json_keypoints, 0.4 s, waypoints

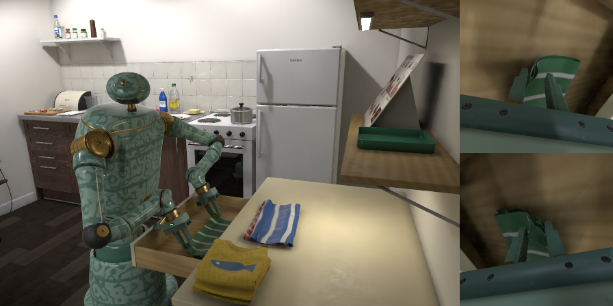R 408 -111 683, 47 1 -88, -88 0 -47, 28. L 412 170 683, 48 0 -88, 88 -1 48, 28. Base. Camera 992 -1148 1392, -34 90 -27, 94 35 -2
{"right": {"points": [350.7, -111.6, 788.4, 428.7, -110.9, 694.1, 386.8, -111.0, 671.5]}, "left": {"points": [354.0, 170.6, 787.9, 433.1, 169.8, 694.4, 390.7, 170.4, 671.1]}, "base": [0.0, 0.0, 0.000]}

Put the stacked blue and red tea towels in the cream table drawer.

{"right": {"points": [342.1, -110.8, 814.3, 401.1, -110.4, 706.6, 351.5, -110.6, 691.9]}, "left": {"points": [345.6, 170.4, 815.1, 405.5, 169.6, 707.8, 355.3, 170.3, 692.6]}, "base": [0.0, -0.1, 0.000]}
